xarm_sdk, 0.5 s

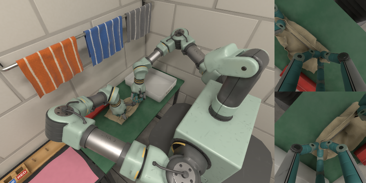R 462 -117 886, 0 18 -98, 95 31 5, 2, tips 0 -10 143, 9 3 143, -7 4 143. L 459 24 888, 0 -22 -98, -94 33 -8, 1, tips 0 9 143, 7 -3 142, -8 -3 142. Base. Camera 49 362 1625, 45 -53 -72, -78 -62 -3
right.set_servo_cartesian([462.3, -116.9, 886.2, 176.9, -9.6, 108.4])
right.set_gripper_position(15)
right.move_thumb(0.0, -10.4, 143.0)
right.move_index(8.8, 3.3, 142.9)
right.move_middle(-6.9, 3.7, 142.5)
left.set_servo_cartesian([458.9, 23.6, 888.1, -175.6, -12.0, -110.5])
left.set_gripper_position(7)
left.move_thumb(0.0, 9.0, 142.6)
left.move_index(7.3, -3.2, 142.4)
left.move_middle(-8.2, -3.4, 142.2)
base.move(0.0, 0.0, 0.0)

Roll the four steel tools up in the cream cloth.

right.set_servo_cartesian([483.5, -116.4, 877.3, 176.9, -9.6, 108.4])
right.set_gripper_position(156)
right.move_thumb(0.0, 12.8, 127.3)
right.move_index(-22.0, -13.0, 115.7)
right.move_middle(21.9, -12.5, 116.5)
left.set_servo_cartesian([480.2, 25.1, 878.7, -175.5, -12.0, -110.4])
left.set_gripper_position(149)
left.move_thumb(0.0, -13.3, 127.0)
left.move_index(-21.3, 12.7, 116.5)
left.move_middle(20.7, 12.6, 116.3)
